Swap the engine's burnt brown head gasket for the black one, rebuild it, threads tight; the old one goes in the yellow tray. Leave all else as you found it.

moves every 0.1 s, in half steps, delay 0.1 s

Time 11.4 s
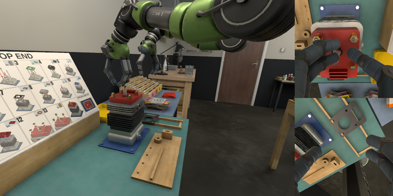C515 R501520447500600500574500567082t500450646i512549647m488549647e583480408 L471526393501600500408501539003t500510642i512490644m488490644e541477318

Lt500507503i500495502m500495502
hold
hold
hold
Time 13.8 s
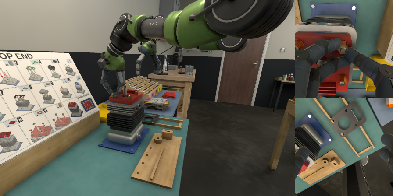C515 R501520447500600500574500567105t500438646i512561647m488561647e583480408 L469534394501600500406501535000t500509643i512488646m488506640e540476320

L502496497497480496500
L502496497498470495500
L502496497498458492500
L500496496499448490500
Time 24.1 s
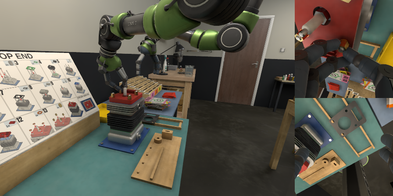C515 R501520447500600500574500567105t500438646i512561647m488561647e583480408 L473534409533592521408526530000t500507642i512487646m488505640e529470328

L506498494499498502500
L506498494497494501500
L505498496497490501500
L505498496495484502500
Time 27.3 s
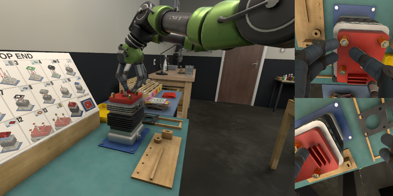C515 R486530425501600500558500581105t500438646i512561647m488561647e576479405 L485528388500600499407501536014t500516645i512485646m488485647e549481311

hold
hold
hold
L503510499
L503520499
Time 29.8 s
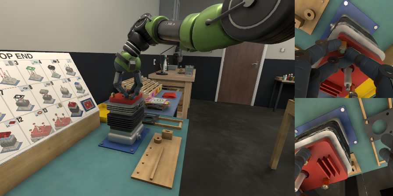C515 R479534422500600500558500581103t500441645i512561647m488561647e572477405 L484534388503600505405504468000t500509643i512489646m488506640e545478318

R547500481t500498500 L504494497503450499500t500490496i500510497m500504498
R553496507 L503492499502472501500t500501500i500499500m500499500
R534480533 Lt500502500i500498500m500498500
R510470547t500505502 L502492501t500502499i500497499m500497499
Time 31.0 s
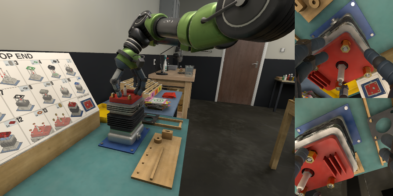C515 R481534419500600500559501581108t500435645i512561647m488561647e575479404 L485532387502600506412504453073t500547645i512456647m488459647e546478318

R534480533t500504501 L521496491500524500500
R510472547t500506501 L520498493498524499500
R478486540t500506501 L518498492497524501500
R455508523t500504501 L518498492497524501500
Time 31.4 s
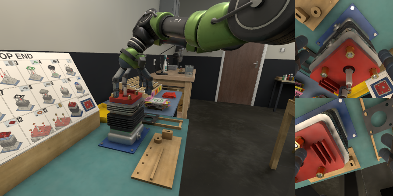C515 R486531422500600499558501582105t500438645i512561647m488561647e575479405 L489531385502600505406504466104t500561646i512440647m488440647e548480314

R457520490t500501500 L520498488499522502500
R472516464t500499500 L523496488500522500500
R503506454 L526496487500524500500
R531500458 L527494485499524502500
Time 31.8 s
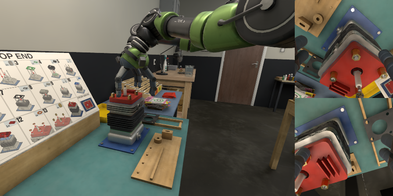C515 R479534422500600499558500581103t500440646i512561647m488561647e572477405 L492531384503600503402503478105t500561646i512440647m488440647e551481310

R547498481t500499500 L526496487499524502500
R551494508 L525496489499524502500
R533480535t500504501 L523496492499524502500
R509472549t500505501 L520496493499524502500
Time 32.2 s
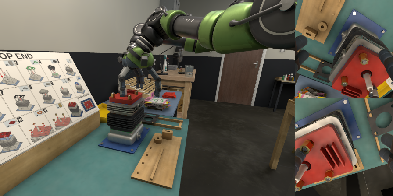C515 R485533419500600500558501581109t500434645i512561647m488561647e577479404 L495530382502600503400502492105t500561646i512440647m488440647e554482306

R478486540t500506501 L517498494497522501500
R455508523 L516498493497522501500
R457520490t500501500 L517500491500522500500
R472516464t500499500 L518498489500524500500
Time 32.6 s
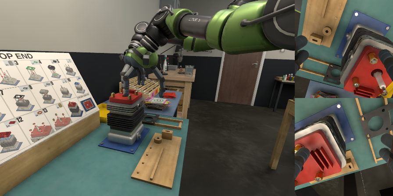C515 R482532425500600499558501581103t500440646i512561647m488561647e572477406 L498530381502600501400502505105t500561646i512440647m488440647e556483303

R503506454 L518496489499524502500
R531500458t500498500 L518496489499524502500
R547498481 L517496491499524502500
R551494508 L516496493499524502500
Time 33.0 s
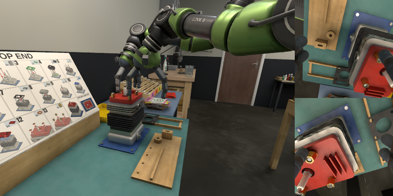C515 R481534418500600500559500581108t500435645i512561647m488561647e575479404 L500530380501600500402501519105t500561646i512440647m488440647e558483300

R533480535 L515498494499524502500
R509472549t500505501 L514498496499522502500
R478486540t500506501 L511498497499522502500
R455508523 L509500496500522500500
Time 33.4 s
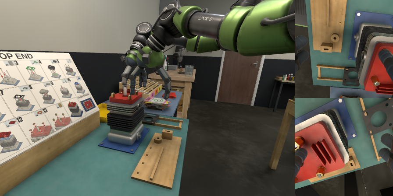C515 R486531423500600499558501582105t500438646i512561647m488561647e575479405 L503529379500600500405500532105t500561646i512440647m488440647e559483297

R457520490t500501500 L505498496502516501500
R472516464t500499500
R503506454t500498500
R531500458 L504498497
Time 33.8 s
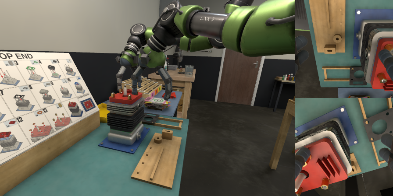C515 R479534422500600499558500581103t500440646i512561647m488561647e571477405 L503530379500600500408500540105t500561646i512440647m488440647e560484295

R547498481
R551494508t500502500
R533482535
R515472547t500505501 L502500501
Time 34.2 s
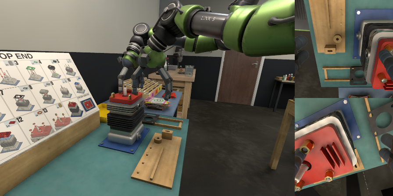C515 R485533419500600500558501581109t500434645i512561647m488561647e577479404 L504529378500600500408500540105t500561646i512440647m488440647e560484295

R500472541t500505501
Rt500504501
R500492509t500501500
Rt500499500
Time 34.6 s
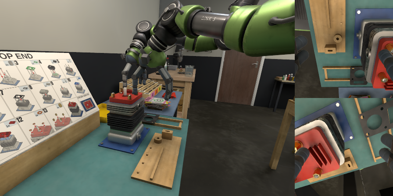C515 R486530425500600499558501581103t500440646i512561647m488561647e576479405 L503530379500600500408500540105t500561646i512440647m488440647e560484295

hold
hold
hold
L498514520498502499500
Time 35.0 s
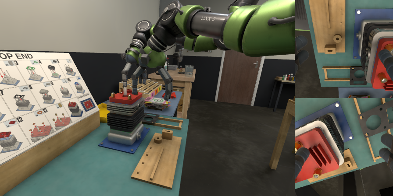C515 R486529425500600500558501581105t500439646i512561647m488561647e576479405 L504529378500600500408500540105t500561646i512440647m488440647e560484295

L491526536
L475528536
L461518521
L459508491
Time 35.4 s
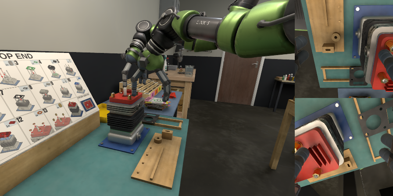C515 R486530425500600500558501581105t500439646i512561647m488561647e576479405 L501533383500600499409501541104t500560646i512440647m488440647e557483301

L469502465
L493498450
L518494451t500498500
L542480471
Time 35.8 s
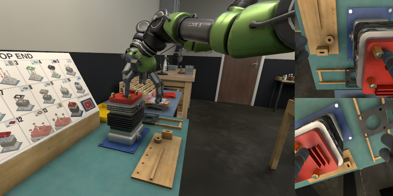C515 R486530425500600499558501581105t500439646i512561647m488561647e576479405 L497534380500600500409500541110t500567644i512440647m488440647e558483298

L551470499t500492501
L539484529t500492502
L517508548t500494501
L485522544t500499500
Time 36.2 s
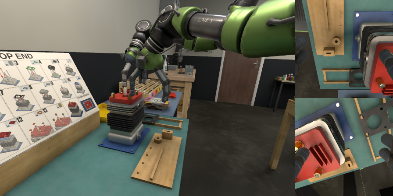C515 R486529424500600500558500581105t500439646i512561647m488561647e576479405 L503531379500600500408500540103t500560646i512440647m488440647e559483298

L462520522t500502500
L456510492
L468502464
L496498450t500501500
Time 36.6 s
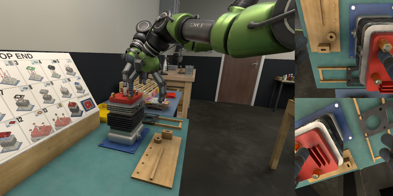C515 R486530425500600499558501581105t500439646i512561647m488561647e576479405 L498534384500600499409501541105t500562646i512440647m488440647e557483301

L521492450
L543480472t500496501
L551470499t500493501
L538484530t500492501
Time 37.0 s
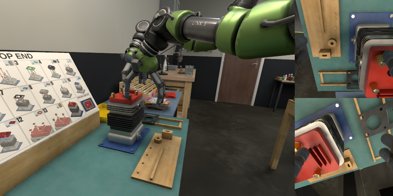C515 R486529424500600500558500581105t500439646i512561647m488561647e576479405 L500532377500600499408501540108t500565645i512440647m488440647e560484296

L514508549
L484520541t500500501
L462520522t500502500
L459508491
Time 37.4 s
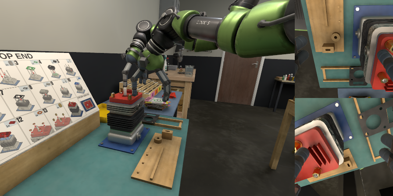C515 R486530425500600499558501581105t500439646i512561647m488561647e576479405 L501533384500600499409500540103t500560646i512440647m488440647e557483301

L470502463
L496498450
L521494450
L543480472
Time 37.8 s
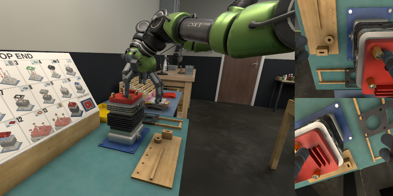C515 R486530425500600499558501581105t500439646i512561647m488561647e576479405 L497534380500600500409500541110t500567644i512440647m488440647e558483298

L551470499t500493502
L538484530t500492502
L514508549t500495501
L483520543t500499500
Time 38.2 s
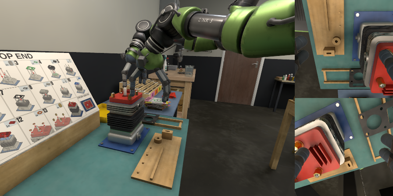C515 R486529424500600500558500581105t500439646i512561647m488561647e576479405 L503531379500600500408500540103t500560646i512440647m488440647e559483298

L462520522t500502500
L459508491
L470502463
L496498450t500501499
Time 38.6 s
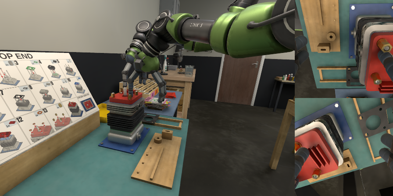C515 R486530425500600499558501581105t500439646i512561647m488561647e576479405 L498534384501600499409501541105t500562646i512440647m488440647e557483301

L521494450
L543480472t500496501
L551470499t500492502
L538484530t500492502
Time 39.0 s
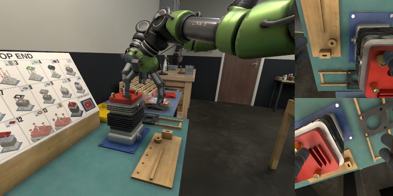C515 R486529424500600500558500581105t500439646i512561647m488561647e576479405 L500532377500600499408501540109t500566644i512440647m488440647e560484296

L514508549t500495501
L484520541t500499500
L462518522t500501500
L459508491t500502500
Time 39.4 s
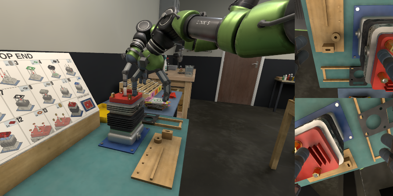C515 R486530425500600499558501581105t500439646i512561647m488561647e576479405 L501533384500600499409500540103t500559646i512440647m488440647e557483301

L470502463
L496498450t500502500
L521494450t500499500
L543482472
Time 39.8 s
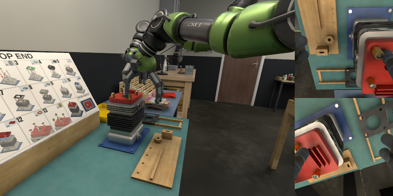C515 R486530425500600499558501581105t500439646i512561647m488561647e576479405 L496534381500600500409500541109t500566645i512440647m488440647e557483299

L551470499t500493501
L538484530t500491501
L514508549
L484522541t500499500
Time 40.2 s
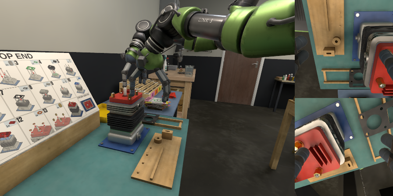C515 R486529424500600500558500581105t500439646i512561647m488561647e576479405 L503531379500600500408500540103t500560645i512440647m488440647e559483298

L462520522t500502500
L459508491
L469502462
L496498450
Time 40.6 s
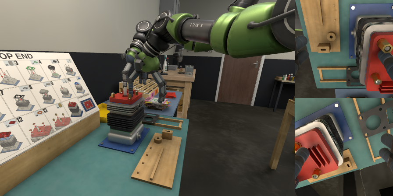C515 R486530425500600499558501581105t500439646i512561647m488561647e576479405 L498534384500600499409501541105t500562645i512440647m488440647e557483301

L521494450
L545480472
L553470500t500493502
L538484530t500493502
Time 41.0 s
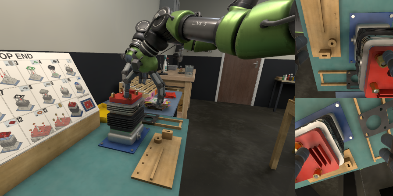C515 R486529424500600500558500581105t500439646i512561647m488561647e576479405 L500533377500600499408501540108t500565644i512440647m488440647e560484296

L514508549t500496501
L483520543t500499500
L462518522t500501500
L457508490
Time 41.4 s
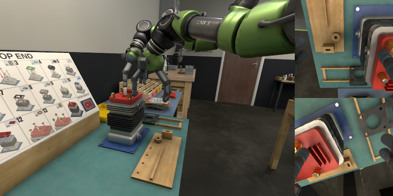C515 R486530425500600499558501581105t500439646i512561647m488561647e576479405 L501533384500600499409500540103t500560646i512440647m488440647e557483301

L469502462t500502500
L496498450
L521494450t500499500
L543480472t500496501
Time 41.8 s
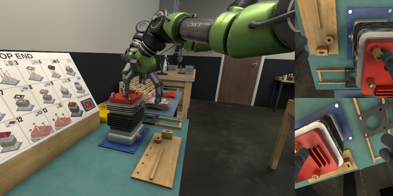C515 R486530425500600499558501581105t500439646i512561647m488561647e576479405 L496534380500600500409500541110t500567645i512440647m488440647e558483298

L551470499t500493501
L538484530t500492501
L514508549
L486522542t500499500
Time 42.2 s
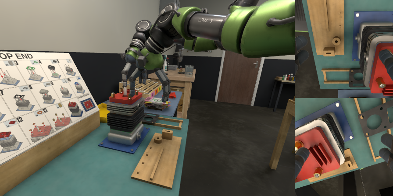C515 R486529424500600500558500581105t500439646i512561647m488561647e576479405 L503531379500600500408500540103t500560645i512440647m488440647e559483298

L462520522t500501500
L459508491t500502500
L469502462
L496498450
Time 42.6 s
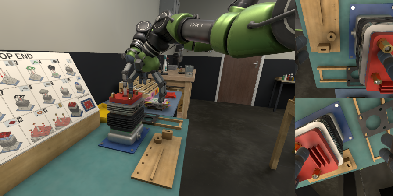C515 R486530425500600499558501581105t500439646i512561647m488561647e576479405 L498534384500600499409501541105t500561645i512440647m488440647e557483301

L521494450
L543480472
L553468495t500493502
L542470507t500494502
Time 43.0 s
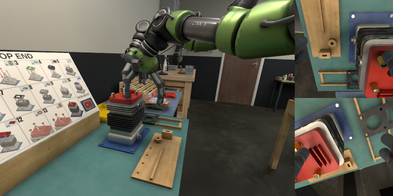C515 R486529424500600500558500581105t500439646i512561647m488561647e576479405 L500532377500600500408501540107t500564645i512440647m488440647e560484295

L523482508
Lt500501500
hold
hold
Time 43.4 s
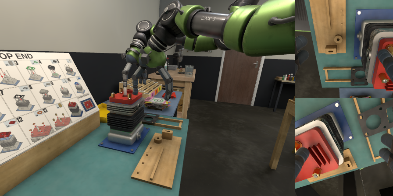C515 R486530425500600499558501581105t500439646i512561647m488561647e576479405 L504530378500600499409500540104t500561646i512440647m488440647e560484296

hold
R481512496 L482498504
R463524496 L459498512
R458526481503500499500 L438498520
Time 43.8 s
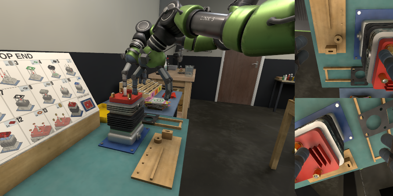C515 R485531425500600500558500581105t500439646i512561647m488561647e574478406 L502529379500600499409500540105t500562646i512440647m488440647e559483297

R468520466 L428500522
R498510455 L432500519
R527504456t500497499 L444498514
R548498476 L467496507
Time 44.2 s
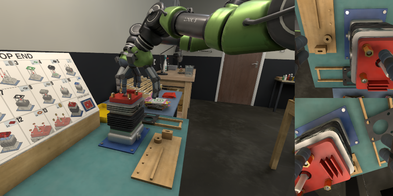C515 R479534421500600501559499581104t500440646i512561647m488561647e573478405 L491530383501600499409501540105t500562646i512440647m488440647e554482304

R556494502
R538478530
R513470546t500506502 L502498501
R478486540t500505501
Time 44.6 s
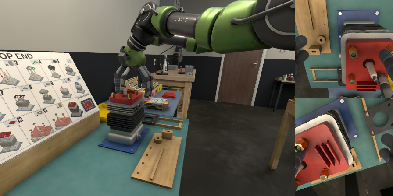C515 R486532421500600501558499581107t500436645i512561647m488561647e577479404 L488529383500600500409500540105t500562646i512440647m488440647e552482305

R455510523
R456522489t500501500
R470516463500500500500t500499500
R502506451t500499500
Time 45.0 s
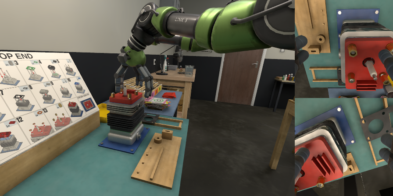C515 R480533424501600500558499581104t500439645i512561647m488561647e571477406 L487530384500600499409501540105t500562646i512440647m488440647e552482306

R531500458
R547498481
R550494509
R531482535t500504501
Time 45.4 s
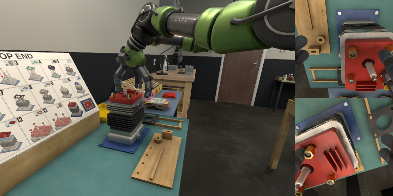C515 R484534418500600501558499581108t500435645i512561647m488561647e576479403 L488529383500600500409500540105t500562646i512440647m488440647e552482305

R512470548500498500500t500504501
R505472537501484503500t500503501
R510482519504470505500t500501500
R518492501506458506500t500499500
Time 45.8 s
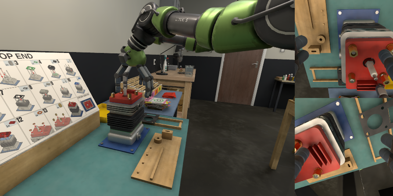C515 R486530425499600501554500584104t500440646i512561647m488561647e576479405 L488530384500600499409501540105t500562646i512440647m488440647e552482306

R522494494506454506500
R523496492505452507500
R522496494505452507500
R519498495505452507500
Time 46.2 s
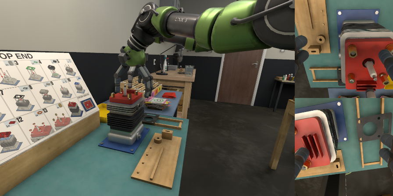C515 R489529424495600503531499595105t500438646i512561647m488561647e577479405 L488529383500600499409500540105t500562646i512440647m488440647e552482305

R516498495503454506500
R511498497502466505500
R506498497
hold
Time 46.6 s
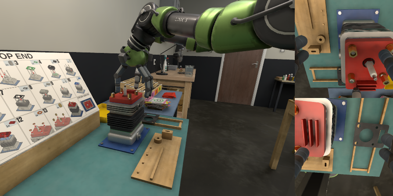C515 R491529424490599503508497600105t500438646i512561647m488561647e578479405 L487530383500600499409501540105t500562646i512440647m488440647e552482306

hold
hold
hold
R482514488 L497514521
R468526475 L490526538502498501500
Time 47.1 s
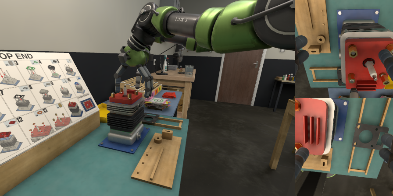C515 R491529423490599503506498600105t500438646i512561647m488561647e577479405 L488530383500600499409500540105t500562646i512440647m488440647e552482306

R474526460 L474528538
R494518453 L459520521
R524508461 L457508490
R545502477 L469500465
